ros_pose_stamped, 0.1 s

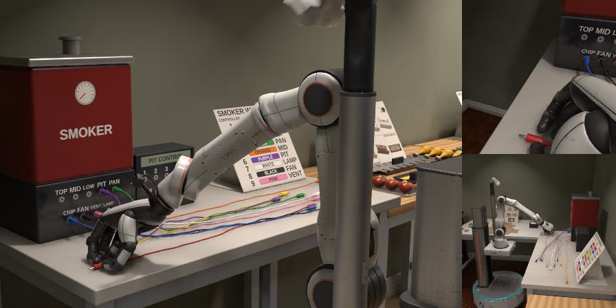R 592 197 -2, 0 51 -86, 100 1 0, 6, tips 25 47 154, 25 86 156, 9 61 105, -14 57 94, -30 56 85. Base. Camera -614 939 522, 71 -68 -18, -69 -72 0
pose: {position: {x: 0.5921, y: 0.1970, z: -0.0019}, orientation: {x: -0.679, y: -0.684, z: -0.189, w: 0.189}}
gripper: {position: 0.0055}
thumb: {thumb_x: 0.0250, thumb_y: 0.0471, thumb_z: 0.1541}
index: {index_x: 0.0252, index_y: 0.0864, index_z: 0.1562}
middle: {middle_x: 0.0088, middle_y: 0.0614, middle_z: 0.1050}
ring: {ring_x: -0.0139, ring_y: 0.0569, ring_z: 0.0937}
little: {little_x: -0.0301, little_y: 0.0558, little_z: 0.0847}
base: {forward: 0.0000, left: 0.0000, turn_left: 0.000}

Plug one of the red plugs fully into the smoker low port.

pose: {position: {x: 0.5920, y: 0.1975, z: -0.0041}, orientation: {x: -0.680, y: -0.683, z: -0.189, w: 0.189}}
gripper: {position: 0.0037}
thumb: {thumb_x: 0.0249, thumb_y: 0.0491, thumb_z: 0.1536}
index: {index_x: 0.0257, index_y: 0.0844, index_z: 0.1557}
middle: {middle_x: 0.0087, middle_y: 0.0615, middle_z: 0.1037}
ring: {ring_x: -0.0139, ring_y: 0.0573, ring_z: 0.0925}
little: {little_x: -0.0299, little_y: 0.0558, little_z: 0.0832}
